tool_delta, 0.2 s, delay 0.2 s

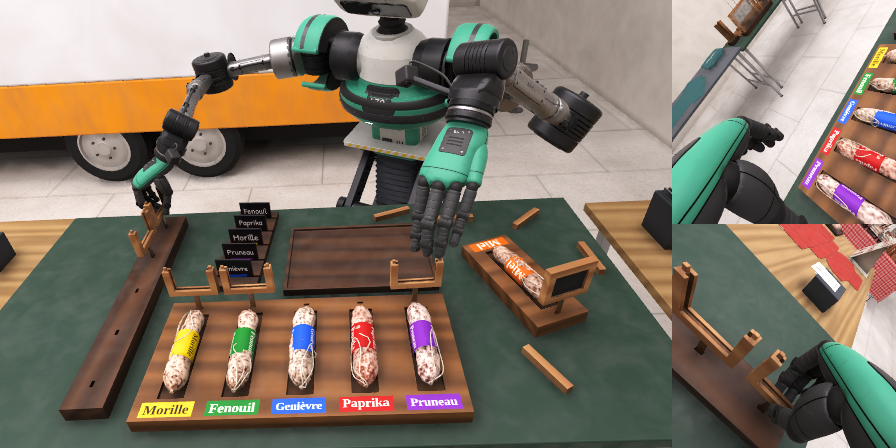R -452 587 923, 4 100 0, -97 4 -22, 8, tips 16 35 124, 21 60 125, 4 56 125, -12 52 121, -27 55 110. L 119 375 531, 0 100 0, 49 0 87, 96, tips 15 12 123, 21 -106 124, 4 -106 125, -13 -107 122, -28 -104 102. Base. Camera 1485, -3 57 82, 100 5 0

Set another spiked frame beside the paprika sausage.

R501498436500500500492t500523491i499486495m501495497r500496498l500501500 L500500500 B500500500
